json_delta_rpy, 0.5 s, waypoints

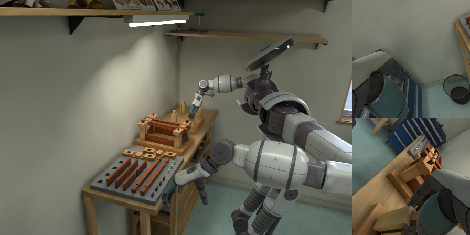R 361 -684 155, 33 -10 -94, 31 95 0, 33, tips 22 31 153, 29 84 154, 6 85 154. L 479 497 266, 0 0 -100, -100 0 0, 119, tips 22 14 152, 30 -130 154, 6 -130 154. Base. Camera 547 1305 920, -3 -93 -37, -100 2 2

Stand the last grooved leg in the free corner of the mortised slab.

{"right": {"position": {"x": -0.2, "y": 0.4, "z": -11.9}, "rotation": {"roll": 0.0, "pitch": 0.0, "yaw": 0.5}, "grip": 0.27, "thumb": {"thumb_x": -0.2, "thumb_y": -1.0, "thumb_z": -0.1}, "index": {"index_x": 0.0, "index_y": 1.0, "index_z": 0.0}, "middle": {"middle_x": 0.0, "middle_y": 1.0, "middle_z": 0.0}}, "left": {"position": {"x": 0.1, "y": -0.2, "z": -0.1}}, "base": {"forward": -0.1, "left": 0.0, "turn_left": 0.0}}
